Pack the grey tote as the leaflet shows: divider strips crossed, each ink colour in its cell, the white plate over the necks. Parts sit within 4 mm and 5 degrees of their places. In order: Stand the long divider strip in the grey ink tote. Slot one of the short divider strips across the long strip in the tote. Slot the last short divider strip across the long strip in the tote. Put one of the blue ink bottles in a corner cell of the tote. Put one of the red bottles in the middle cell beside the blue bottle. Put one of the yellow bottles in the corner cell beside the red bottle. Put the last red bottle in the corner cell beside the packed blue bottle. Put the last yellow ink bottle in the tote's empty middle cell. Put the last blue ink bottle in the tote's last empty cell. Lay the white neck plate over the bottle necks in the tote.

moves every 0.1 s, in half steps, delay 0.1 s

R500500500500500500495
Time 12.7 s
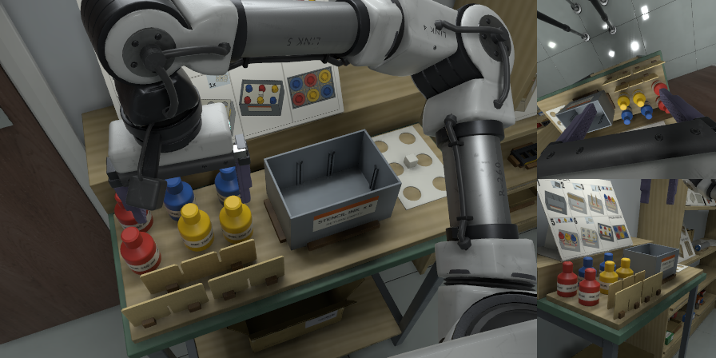C552 R478605321500600500402500480110e555580353

R498506501500506500500
R497514502500514500487
R495524506500524500500
R493534510500532500481
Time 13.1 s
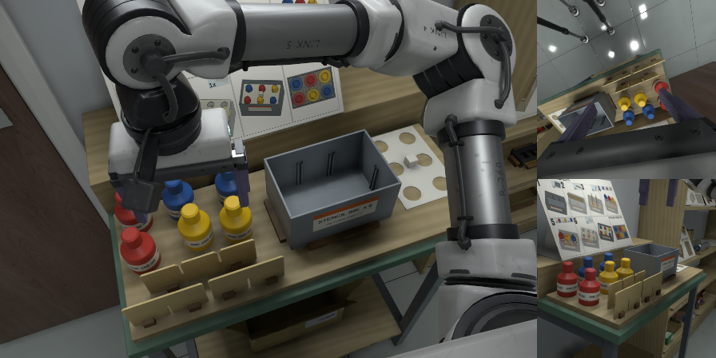C552 R477607321500600500401500487100e555580353

R491540512500538500500
R490540510500540500492
R492540509500538500500
R492540509500538500492
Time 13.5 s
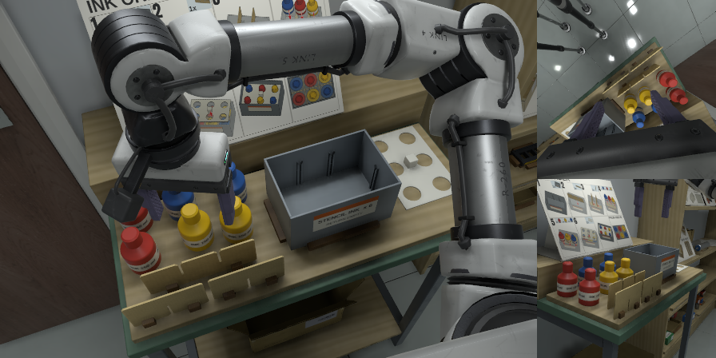C552 R475615323500600500401500514081e557579353

R491540512500538500500
R491540512500540500492
R491540512498540501500e500516507
R492538509500538503492e494532515
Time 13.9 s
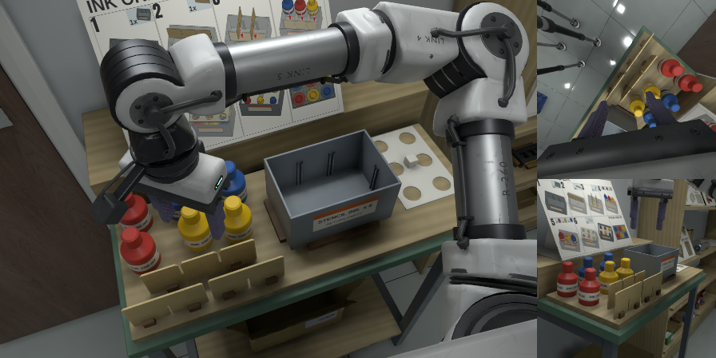C552 R473624325501600500409501541065e558579352

R490540510501538502500e494528512
R490540510500538500491
R493540510500538500500
R493538510500540500492
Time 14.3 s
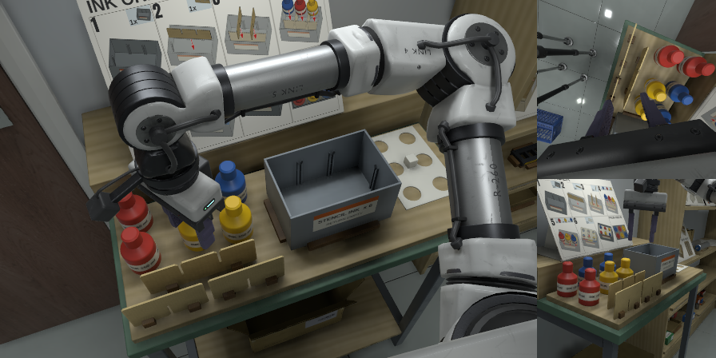C552 R471632327500600500424500565048e557584354

R491540512500540500500e496518508
R490542510500538500492e489538516
R490546510500538500500e492534513
R490548510500538500495e495518506
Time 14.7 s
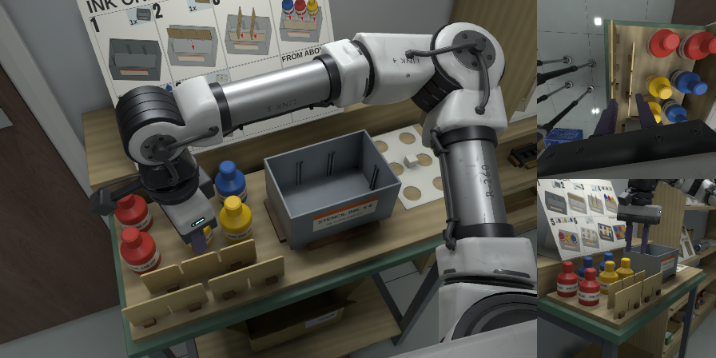C552 R470641330500600500445500584032e556587356

R492546509500534500500e498512504
R493546508501528502500
R496536505500518500500
R500518503
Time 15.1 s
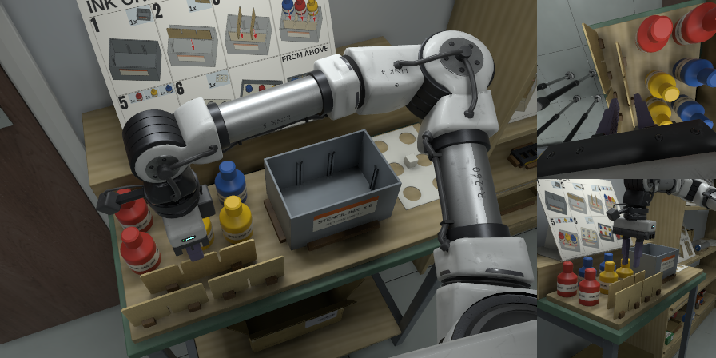C552 R468651331500600500466500594027e555591357

R500506500
hold
R500500500
hold
R500500500500500500497
R500506500
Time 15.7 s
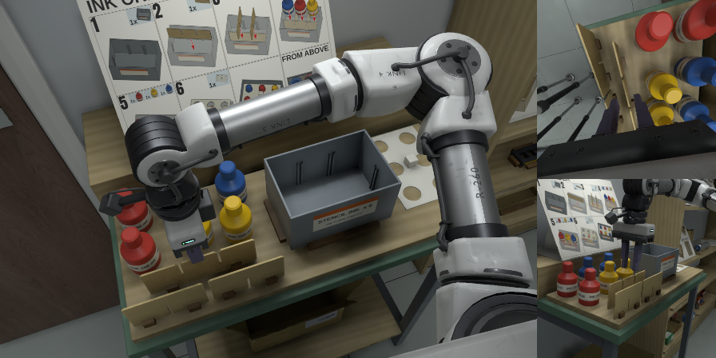C552 R468652332500600500467500594027e555592357

R500518500
R500534500501500502493
R500548500501500502492
R500550500
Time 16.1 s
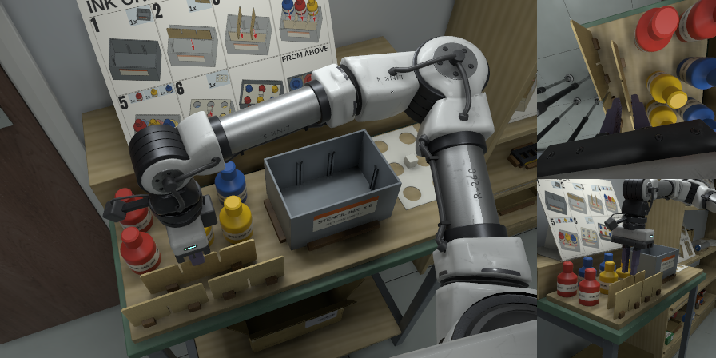C552 R468657331500600500467500594016e554593358

R497538500
R499522498
R502510499
hold
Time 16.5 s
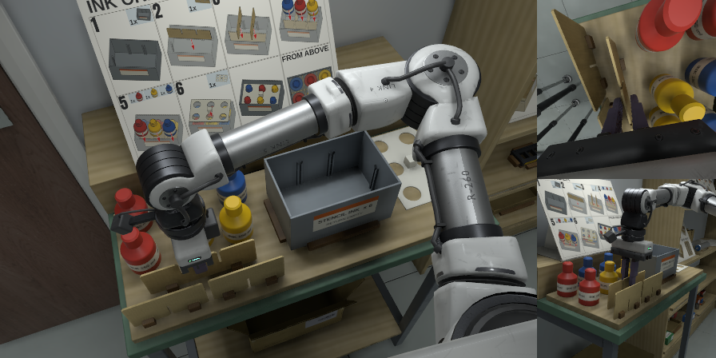C552 R468664331500600500467500594016e554597359

R500500500500500500484
hold
hold
hold
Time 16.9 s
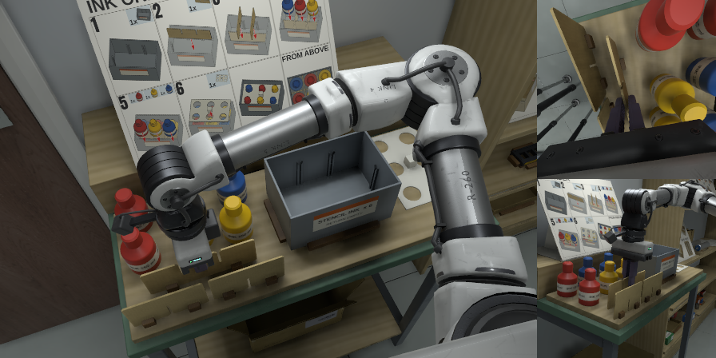C552 R468664331500600500467500594003e554597359

hold
hold
R498486501
R500470500
R501442502
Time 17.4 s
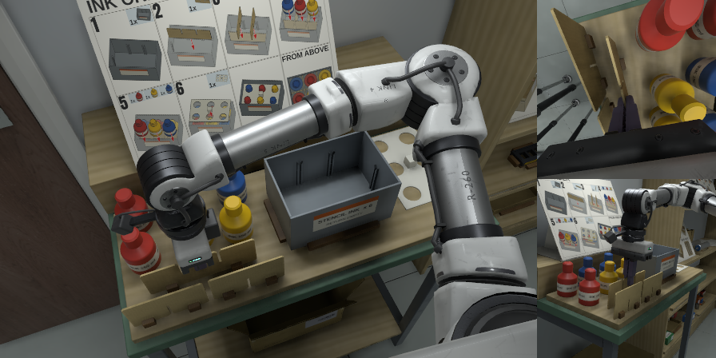C552 R468663331500600500467500594002e554597359

R505418504
R516402508
R530400517
R552414533
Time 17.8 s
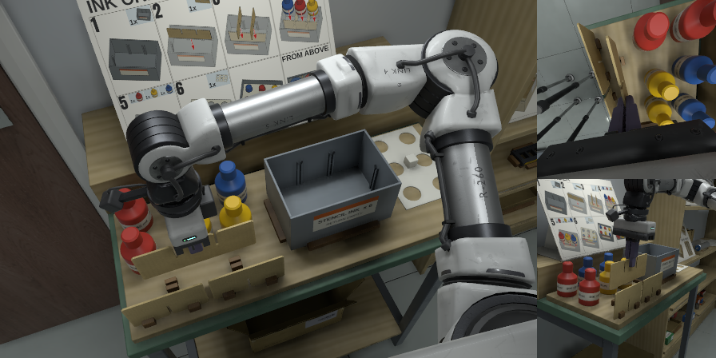C552 R469648332499600500467500594002e557589357

R572436546
R588464554
R594484560
R597496563
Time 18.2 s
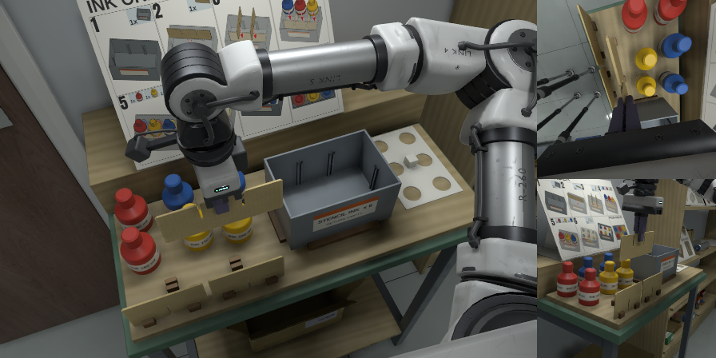C552 R483633341499600500467500594002e572586353

R597500563
R597502563
R597502563502500499500
R593502561e576508458
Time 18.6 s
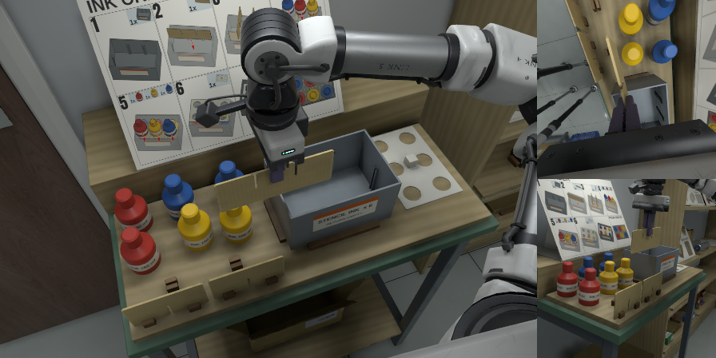C552 R503633354499600500467500594002e592591348

R587500557e567492453
R571502545e551496462
R551504532e534504475
R526504518
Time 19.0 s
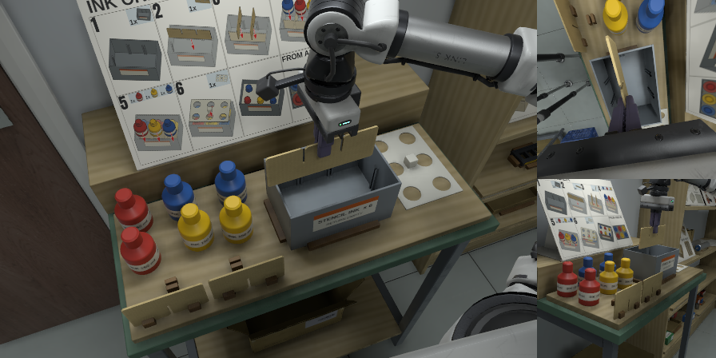C552 R521633365499600500467500594002e606592339

R508504507
R500502500
hold
hold
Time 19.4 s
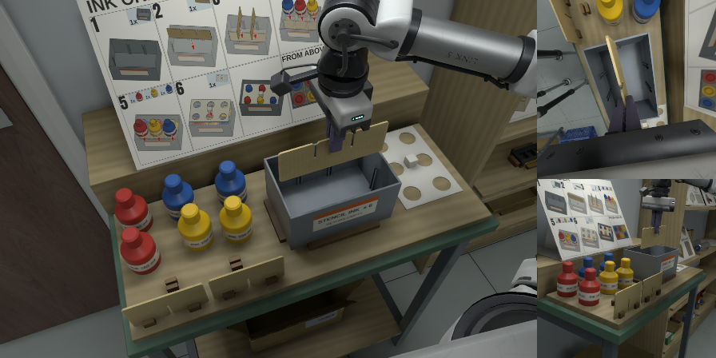C552 R525634368500600500467500594002e608593338

R500508500
R500516500
R500526500
R500532500
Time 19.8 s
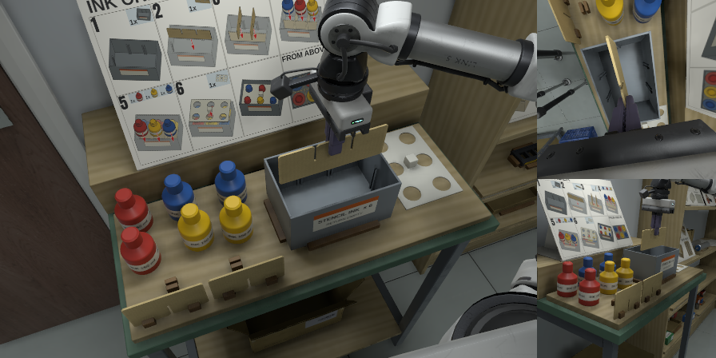C552 R525636368500600500467500594002e608594338

R500534500
R500534500
R500536500
R500536500
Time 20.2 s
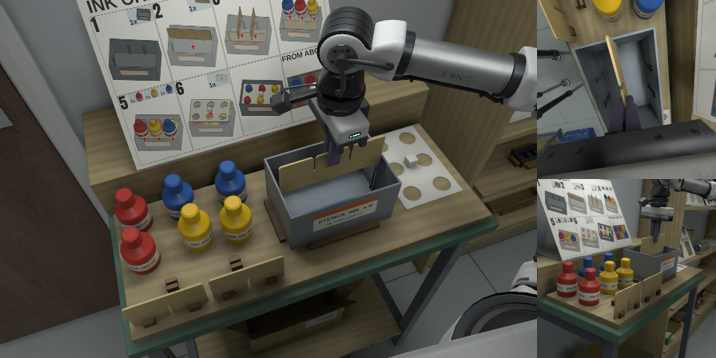C552 R525643368500600500467500594002e609597338

R500534500
R500534500
R500536500
R498536501
